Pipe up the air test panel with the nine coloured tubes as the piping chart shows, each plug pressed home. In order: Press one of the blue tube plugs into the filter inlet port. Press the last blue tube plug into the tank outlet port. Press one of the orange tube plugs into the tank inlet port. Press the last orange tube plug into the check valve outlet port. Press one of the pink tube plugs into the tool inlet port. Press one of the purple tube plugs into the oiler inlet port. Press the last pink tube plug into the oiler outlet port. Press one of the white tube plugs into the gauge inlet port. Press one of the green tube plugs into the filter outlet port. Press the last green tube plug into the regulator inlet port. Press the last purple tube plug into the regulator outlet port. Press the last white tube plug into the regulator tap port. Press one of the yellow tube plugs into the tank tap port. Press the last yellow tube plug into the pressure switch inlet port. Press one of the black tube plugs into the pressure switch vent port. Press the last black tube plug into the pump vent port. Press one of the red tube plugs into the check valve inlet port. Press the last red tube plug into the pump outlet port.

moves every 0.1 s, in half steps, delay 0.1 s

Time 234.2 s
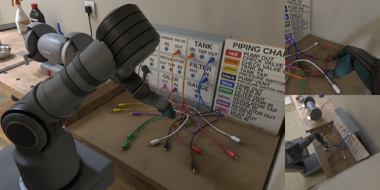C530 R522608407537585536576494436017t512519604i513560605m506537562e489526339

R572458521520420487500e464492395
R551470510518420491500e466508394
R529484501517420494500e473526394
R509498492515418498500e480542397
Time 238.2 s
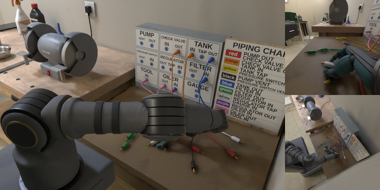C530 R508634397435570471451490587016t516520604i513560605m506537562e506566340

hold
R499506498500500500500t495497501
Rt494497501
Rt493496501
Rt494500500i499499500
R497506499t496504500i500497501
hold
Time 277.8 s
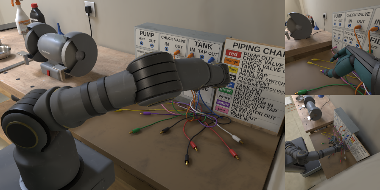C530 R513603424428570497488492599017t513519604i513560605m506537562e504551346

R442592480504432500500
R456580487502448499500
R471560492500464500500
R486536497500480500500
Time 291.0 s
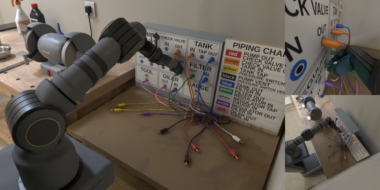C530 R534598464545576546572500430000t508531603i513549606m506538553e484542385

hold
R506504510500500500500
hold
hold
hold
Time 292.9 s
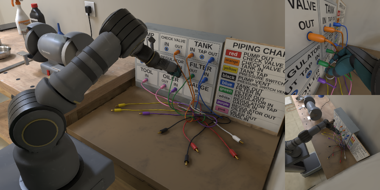C530 R530599459540576551579500438008t513525604i513554606m505536562e486535377

Rt500505500i501494500
Rt500504500i501494500
Rt500504500i501494500
Rt499500500
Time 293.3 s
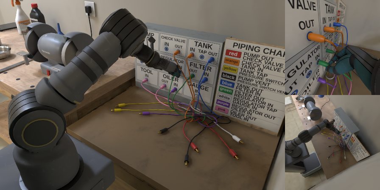C530 R530599459540576551579500438000t513530605i514548606m505536562e486535377

Rt500506498i501494497m500500499
R500500500t501511496i502489495m500500497
Rt502518493i503484492
Rt501513496i502487496m500500497
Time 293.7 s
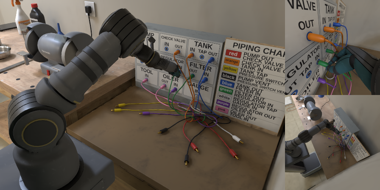C530 R530599458540576551579500438000t513531604i514546605m505536561e486535377

R501500502t500507498i501493498m500500497
R504500502
R507500507
R510500512i501492497
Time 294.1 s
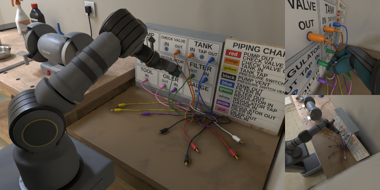C530 R530599459540576551579500438000t512531604i514546606m505537558e486535377

R512500516
R516500518t502508498
Rt503509497i502489496
hold
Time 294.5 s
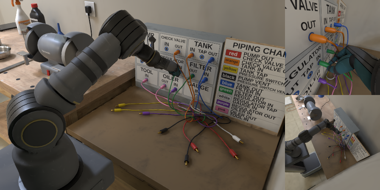C530 R531599460540576551579500438000t510531604i513547606m505537557e486536379

Rt504507498i502491497
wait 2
Rt503506499i501493498m500500501
Rt503499500i500500499m500500502
Rt503491500i499509499
Rt503488500i499512499m500500502
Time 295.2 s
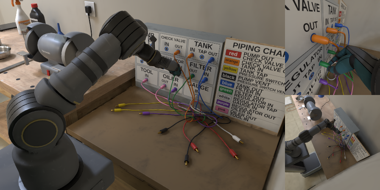C530 R531599460540576551579500438000t509530604i513549606m505536559e486537379

Rt503489500i499512499m500500502
Ri500508500
Rt500498500i500503500m500500502
hold
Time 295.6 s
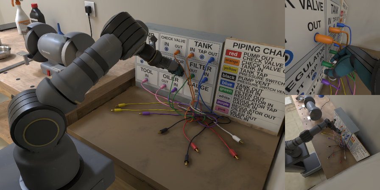C530 R532599461540576551579500438018t513518604i513561605m505536561e486537379

R501496497
R497488495i500499500
R491474486501498502500
R483458477
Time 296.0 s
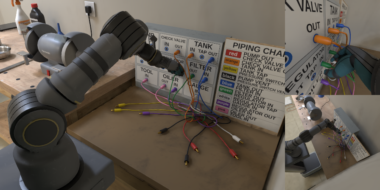C530 R531598461540576551579500438017t513519604i513561605m505536562e486536378

R475442464500492500500i500499500
R463430450500482500500i500499501
R457428435499468498500
R452438428501452497500i500499500e445408383
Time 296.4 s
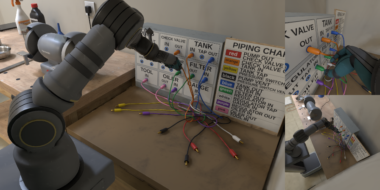C530 R526587453535576555584500446017t512519604i513560606m505536562e482524367

R456460431501438497500e431418380
R463486441501428497500e429436391
R472510452500422496500e440456413
R479526463501420497500e472482426
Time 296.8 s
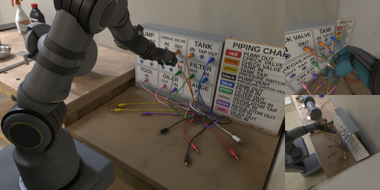C530 R519582443514574565598497481017t512519604i513559605m505536562e471512349

R484536470502418499500e515508422
R485538472502416499500e553538412
R486538474503416498500
R488534474504416500500
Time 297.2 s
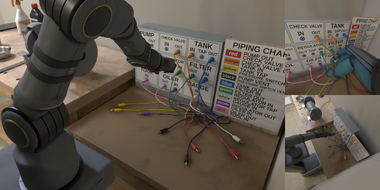C530 R515589438484574565596496529017t512519604i513559605m505536562e476516335

R489534476504418500500
R491536478504418500500
R490540480506418498500
R492546484506416501500
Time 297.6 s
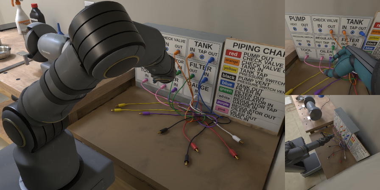C530 R512595434456573552572494569017t512519604i513559605m505536562e487527327

R498558494506418501500
R510576508504418502500
R519594523504424502500
R526606533504430502500
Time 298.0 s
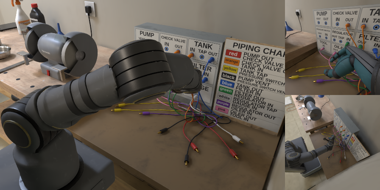C530 R512606434436571528532491594017t512519604i513559605m505536562e500543335

R524598534503442501500
R518578529501458502500
R512550519500474500500
hold
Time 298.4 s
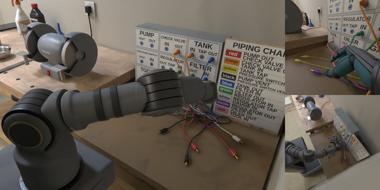C530 R515620438429570509503491599017t512519604i513559605m505536562e506560352

hold
hold
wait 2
R493506500
R481514500500498500500
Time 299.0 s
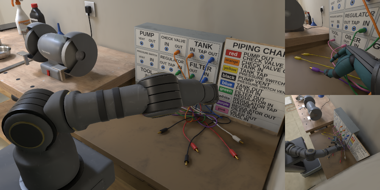C530 R516622439429570508502491600017t512519604i513559605m505536562e506562353

R462528503500496500500
R448538504500494500500
R442544506500494500500
R446544504500494500500
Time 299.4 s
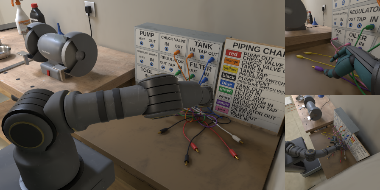C530 R509626439429570506500490600017t512519604i513559605m505536562e506563353

R459540502
R469532500
R481524500
R488516500
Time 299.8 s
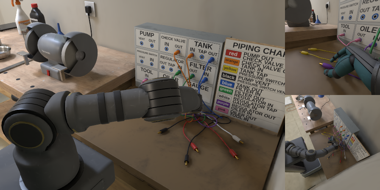C530 R502633439429570505497490600017t512519604i513559605m505536562e506565352

hold
hold
R497506499
Rt496498500
hold
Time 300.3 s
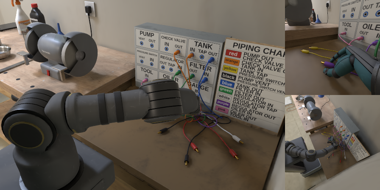C530 R501634439429570505497491600015t516521604i513559605m505536562e506565353

Rt496500501i500498500
Rt497502501i500495500
hold
Rt497504500i500495500
Rt497505500i500495500
Ri500495500
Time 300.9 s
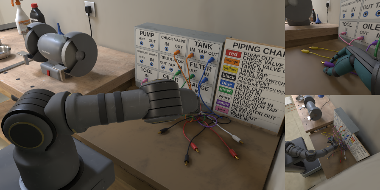C530 R501634439429570505497491600010t516523605i513554605m505536562e506565352

Rt496505500i500495500
Rt496505500i501495500
Rt496506500i501494500
Rt496505498i501495498
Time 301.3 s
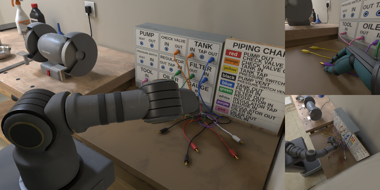C530 R501634439429570505497491600005t517526605i513550606m505536562e506565352

Rt497513495i502488495m500500498
Rt498520492i503481491m500500497
Rt498521491
Ri502481491m500500497
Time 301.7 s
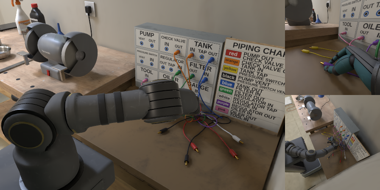C530 R501634439429570505497491600003t517528605i516548605m505537560e506565352

Rt498520492i500480491m500500497
hold
Rt499520493m500500497
hold
